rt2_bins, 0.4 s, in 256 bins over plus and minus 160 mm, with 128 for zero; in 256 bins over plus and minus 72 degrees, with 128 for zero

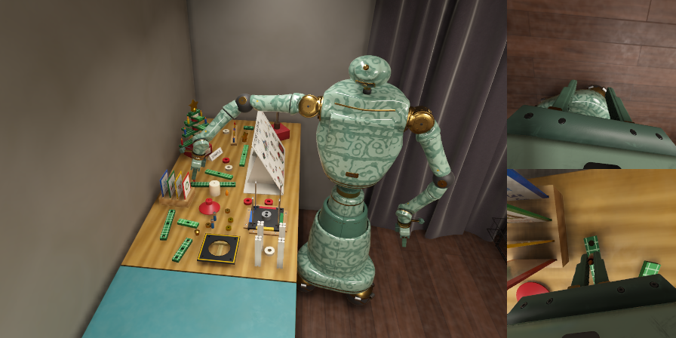R 235 -787 842, 9 -23 -97, -95 -30 -2, 10. L 27 337 498, -5 19 -98, 100 2 -4, 54. Base. Camera 1644 -46 1954, -79 -23 -56, -28 96 0

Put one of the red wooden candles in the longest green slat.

0 128 128 122 128 128 128 255 128 128 128 128 128 128 130 128 128 128
